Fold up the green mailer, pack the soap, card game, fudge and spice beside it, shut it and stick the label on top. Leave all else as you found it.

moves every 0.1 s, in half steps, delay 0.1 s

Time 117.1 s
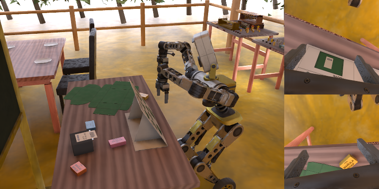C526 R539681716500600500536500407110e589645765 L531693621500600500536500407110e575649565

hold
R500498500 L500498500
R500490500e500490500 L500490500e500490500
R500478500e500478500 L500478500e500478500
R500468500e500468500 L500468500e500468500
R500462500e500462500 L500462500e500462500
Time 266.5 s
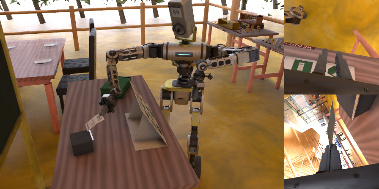C526 R439679549469519407527596511000e447629660 L577676590486599498516500401019e656608595

B496500493
B490500483
B483500470
R498498504 B477501458
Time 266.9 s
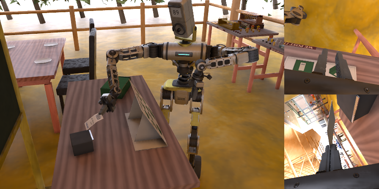C526 R435679556466520408528596510000e447630670 L575677592486599499513500401019e652608595

R496498504 L498498502 B471502447
B466502439
L498500502 B463502432
R500500504 B461503427
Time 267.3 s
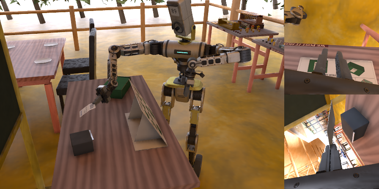C526 R421679588454519414529596506000e449630697 L564676604486599501498500400019e642608595

B459503425
B458503425
B460503426
B462503430
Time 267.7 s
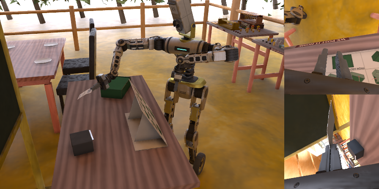C526 R409679643435519426529596499000e460630742 L552676626487599504476500403019e626608599

B466502436
R500500498 B470501444
R500500498502502500500 B475501454
L500500498 B481501465
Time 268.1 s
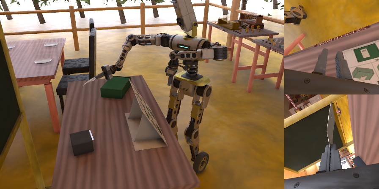C526 R408679692422519440529596494000e478630779 L545676647487599506457500410019e612608606

R500500494 B488500477
B494500489
R498502496 L500502498 B500500494
B505500487
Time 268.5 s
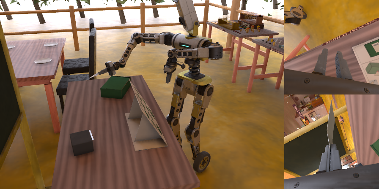C526 R411679710417520447528596492000e487629791 L544676655488599507450500413019e608608609

B510500474
R498502502 B513499461
R498502504 B516499451
L498500500 B519499442
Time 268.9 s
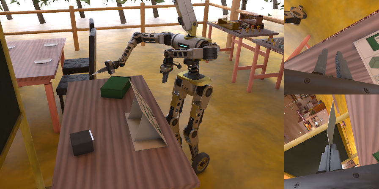C526 R407679721414520453527596490000e488629797 L536676656488599508444500417019e596608606

B522499435
R500502500 L498500500 B524499429
R500502502 B525498425
L500500502 B526498424
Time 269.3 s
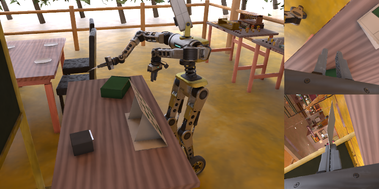C526 R401679753406520471525596485000e496629812 L515676665490599510429500429019e565608604

R500500502 B525498424
B525498426
B523498430
B521499436
